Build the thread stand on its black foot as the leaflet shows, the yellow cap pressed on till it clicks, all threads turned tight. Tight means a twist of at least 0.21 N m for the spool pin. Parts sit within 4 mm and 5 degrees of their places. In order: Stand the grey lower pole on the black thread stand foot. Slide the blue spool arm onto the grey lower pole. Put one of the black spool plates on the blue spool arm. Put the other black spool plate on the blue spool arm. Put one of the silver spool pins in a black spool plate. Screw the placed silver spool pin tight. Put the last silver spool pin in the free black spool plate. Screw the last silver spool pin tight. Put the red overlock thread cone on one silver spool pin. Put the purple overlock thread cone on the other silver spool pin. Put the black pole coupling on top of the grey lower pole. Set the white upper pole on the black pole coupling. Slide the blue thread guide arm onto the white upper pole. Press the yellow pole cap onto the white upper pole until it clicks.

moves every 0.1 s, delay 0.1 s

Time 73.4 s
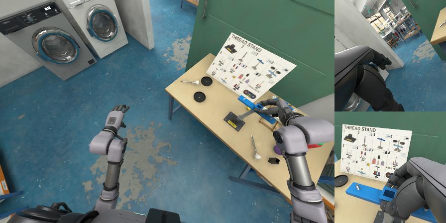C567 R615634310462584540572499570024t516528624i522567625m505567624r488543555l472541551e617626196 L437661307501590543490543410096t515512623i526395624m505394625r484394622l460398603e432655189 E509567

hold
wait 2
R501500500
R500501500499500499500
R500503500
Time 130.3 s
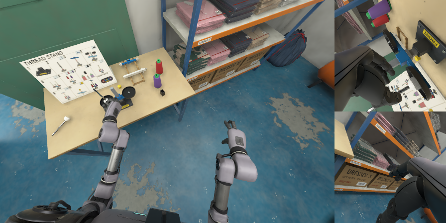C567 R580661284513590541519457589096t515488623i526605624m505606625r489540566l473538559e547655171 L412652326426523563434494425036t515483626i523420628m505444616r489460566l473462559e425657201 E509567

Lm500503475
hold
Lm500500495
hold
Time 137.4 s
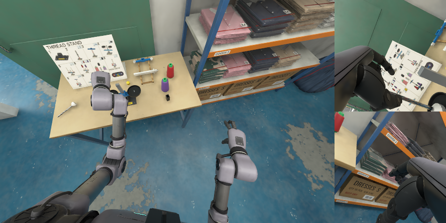C567 R580661284513590541519458589096t515488623i526605624m505606625r489540566l473538559e547655171 L414629345449576540497544410027t515482624i523425625m505456575r489460566l473462560e436654243 E509567

L496487495505489492500
L495487495506488492500
L495489496506488492500
L495492496506489492500
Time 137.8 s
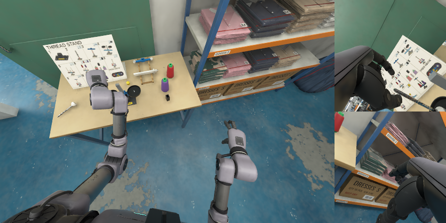C567 R580661284513590541519457589096t515488623i526605624m505606625r489540566l473538559e547655171 L412624343452579538517550415027t515482624i523425625m505456575r489460566l473462560e438653246 E509567

L494494496506489492500
L494495496506488492500
L495497497506488492500
L495498497507489492500
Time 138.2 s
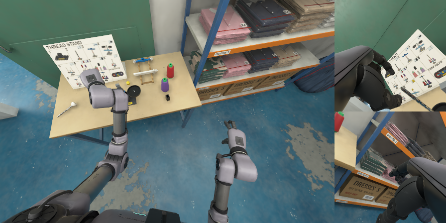C567 R580661284513590541519457589096t515488623i526605624m505606625r489540566l473538559e547655171 L410621341456582537538555425027t515482624i523425625m505456575r489460566l473462560e439652248 E509567

L495500497506489492500
L494501497506489492500
L495502497506489492500
L496503497506489492500
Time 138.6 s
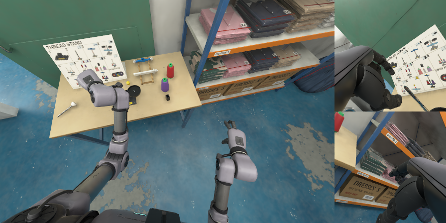C567 R580661284513590541519457589096t515488623i526605624m505606625r489540566l473538559e547655171 L408621340460583538557555439027t515482624i523425625m505456575r489460566l473462560e439651249 E509567

L496504497506489491500
L496505496506489491500
L496506496506489492500
L497507497506489492500
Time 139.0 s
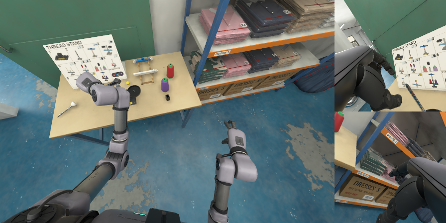C567 R580661284513590541519457589096t515488623i526605624m505606625r489540566l473538559e547655171 L406623339465585540573552455027t515482624i523425625m505456575r489460566l473462560e439651249 E509567

L498507497506489491500
L498507497505489491500
L498508497505488491500
L499509497505488491500
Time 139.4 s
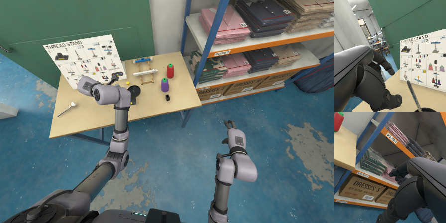C567 R580661284513590541519457589096t515488623i526605624m505606625r489540566l473538559e547655171 L405626337469585542585544473027t515482624i523425625m505456575r489460566l473462560e439651250 E509567

L500510497504488491500
L500511498504488491500
L501511499504488491500
L501511499504488491500
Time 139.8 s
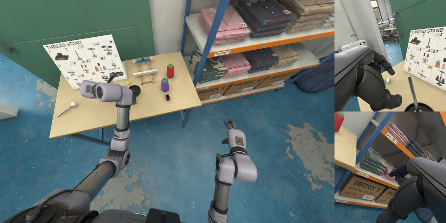C567 R580661284513590541519457589096t515488623i526605624m505606625r489540566l473538559e547655171 L405631336473586543594533493027t515482624i523425625m505456575r489460566l473462560e440650251 E509567

L502512499504488491500
L502513500503488492500
L502514501503488492500
L503514502503487491500
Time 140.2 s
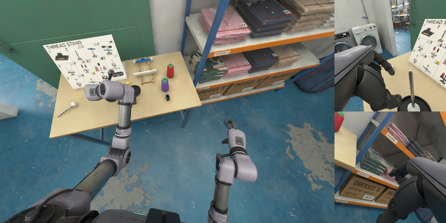C567 R580661284513590541519457589096t515488623i526605624m505606625r489540566l473538559e547655171 L406636336477587544597520512027t515482624i523425625m505456575r489460566l473462560e441649253 E509567

L504515503503487491500
L504516504502487491500
L505519505502486491500
L505519506502485491500
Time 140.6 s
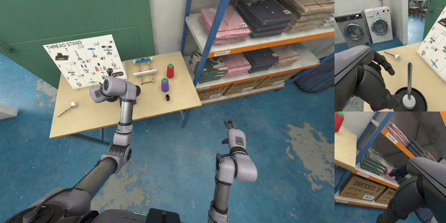C567 R580661284513590541519457589096t515488623i526605624m505606625r489540566l473538559e547655171 L407643337480588543594506533027t515482624i523425625m505456575r489460566l473462560e442647257 E509567

L504517506502487492500
L503513505502490493500
L502508502501495496500
L501503500500498499500
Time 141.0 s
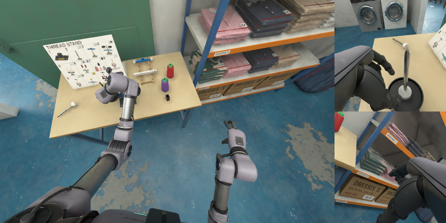C567 R580661284513590541519457589096t515488623i526605624m505606625r489540566l473538559e547655171 L409651340482589543586493550027t515482624i523425625m505456575r489460566l473462560e443645260 E509567

hold
L500500501
hold
hold
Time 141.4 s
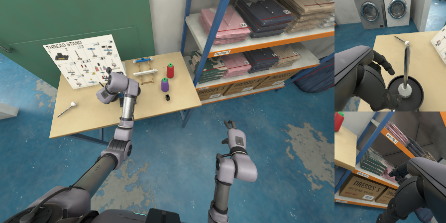C567 R580661284513590541519457589096t515488623i526605624m505606625r489540566l473538559e547655171 L410651340482589543585493552027t515482624i523425625m505456575r489460566l473462560e443645261 E509567

L499507503500500499500
L498514506t500499500i500501500
L497515507500500499500t500496500i500504500m500500499r500500499l500500499
L497515508t500499500i500501500
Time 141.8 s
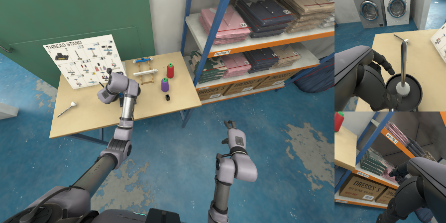C567 R580661284513590541519457589096t515488623i526605624m505606625r489540566l473538559e547655171 L409655341483589542585492552027t515482624i523425625m505456575r489460566l473462560e442645261 E509567

L497513507500500499500t500497500i500502500
L498511505t500501500i500499500
L498510505l500500501
L498509504t500499500i500501500
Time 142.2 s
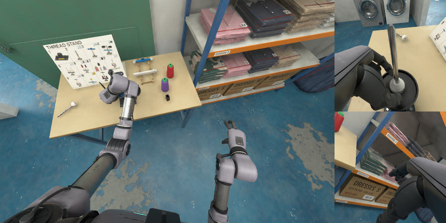C567 R580661284513590541519457589096t515488623i526605624m505606625r489540566l473538559e547655171 L408660344484589542585491552023t515480624i523427625m505456574r489460566l473462559e441644261 E509567

Lt500495500i500505500
L500501500
L500500500500501500500t500495500i500505500
L500500500500503500500t500499500i500501500
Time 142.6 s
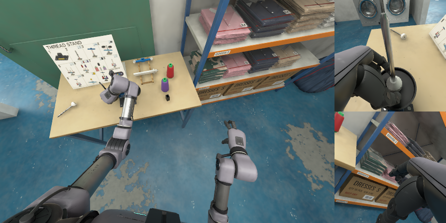C567 R580661284513590541519457589096t515488623i526605624m505606625r489540566l473538559e547655171 L407663345484589542585491552018t515477624i522430626m505456574r489460566l473462560e441644261 E509567

L499500500500510500500t500491498i499510498m500500499r500500499l500500499
L498501499501520500500t502479494i498521493m500500497r500500497l500500497
L496501499501533499500t502476492i498524491m500500497
L495501499501543500500t502476492i498524491m500500497r500500497l500500497
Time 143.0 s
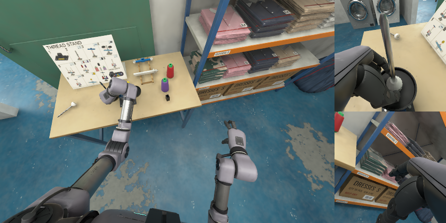C566 R580661284513590541519457589096t515488623i526605624m505606625r489540566l473538559e547655171 L407663345491589545592491538014t515473624i522433625m505456573r489460564l473462559e439647257 E509567

L494500500502546500500t503477493m500500497r500500497
L494500502502548500500t503480494i498521492m500500497l500500498
L495500503502548500500t504482495i499519494m500500497r500500497l500500498
L495500504501548500500t504485496i499516495m500500497l500500498
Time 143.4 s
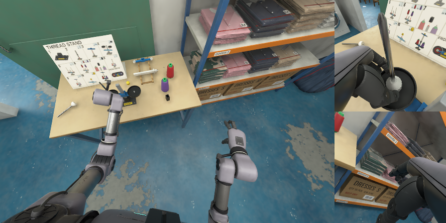C567 R580661284513590541519458589096t515488623i526605624m505606625r489540566l473538559e547655171 L406663346522588542595490471013t514473624i522434625m505456568r489460560l473462555e420651243 E509567

L496500504501547500500t503487497i499514496m500500497r500499497l500499498
L497500505502547499500t502489497i499513496m500500497l500499498
L498500505501547499500i499512497m500499498l500499498
L498500506501547499500t501490498i499511497m500499498r500499499
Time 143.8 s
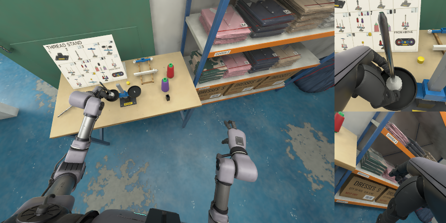C567 R580661284512590541519457589096t515488623i526605624m505606625r489540566l473538559e547655171 L405663347544588519552492415013t515473624i522433625m505456565r488459557l473462553e391641237 E509567

L499500507501546499500t501488497i499512496l500499499
L499500507501546500500t502487497i499513496r500498499
L500499507502546500500l500499499
L502499506502546499500t501484496i499514496
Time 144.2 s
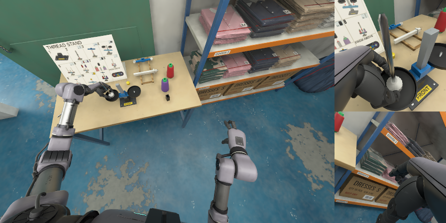C567 R580661284513590541519457589096t515488623i526605624m505606625r489540566l473538559e547655171 L405663348545588486485493401014t515474624i522434625m505455563r488458556l472460551e386630250 E509567

L503499504501537499500i499515496
L503499502500527500500t500488497i499511497
L502499500499516501500t501496499i500504499
Lt501501500i500500499
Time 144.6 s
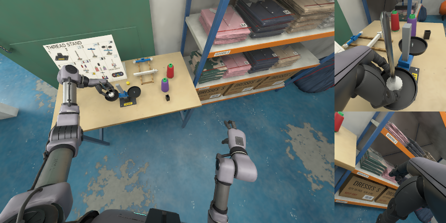C566 R580661284513590541519457588096t515488623i526605624m505606625r489540566l473538559e547655171 L405663349533588466434496425014t515473624i522434626m505455563r488457556l472460551e398620272 E509567

L500500499500501500500t501501500
Lt500501500i500500499
Lt500501500i500499500
Lt500503500i500497500
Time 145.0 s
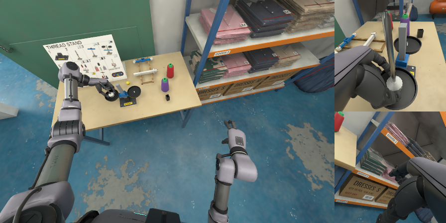C567 R580661284513590541519457589096t515488623i526605624m505606625r489540566l473538559e547655171 L405663349531588464430495428017t516476624i522432625m505455563r488457556l472460551e399619275 E509567

Lt500505500i501495501m500501503r500501503l500501503
L500500500t499504500m500501506r500502506l500501504
L500500500500499500500m500500506r500503507l500501504
L499499500499493500500m500500506r500502506l500501505
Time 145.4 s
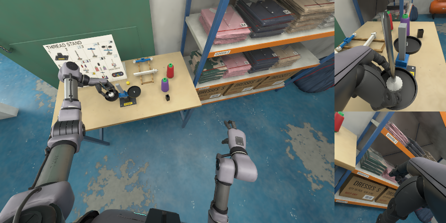C567 R580661284513590541519457589096t515488623i526605624m505606625r489540566l473538559e547655171 L405663349531588464430495428023t516480624i523427626m505456566r488458559l473461553e399618275 E509567

L498499500499485500500m500500506r500501504l500501504
L497499498499474501500l500501503
L497499496499464500500r500500501l500501502
L498499494499457500500r500500501
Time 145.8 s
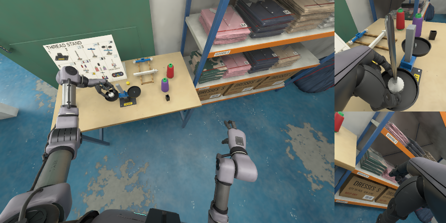C566 R580661284513590541519457589096t515488623i526605624m505606625r489540566l473538559e547655171 L405663349537588471449493414024t515480624i523427626m505456573r489460565l473462558e394624265 E509567

L500500493499452500500
L502500494500450499500
L503500495501451499500
L504500495500450500500
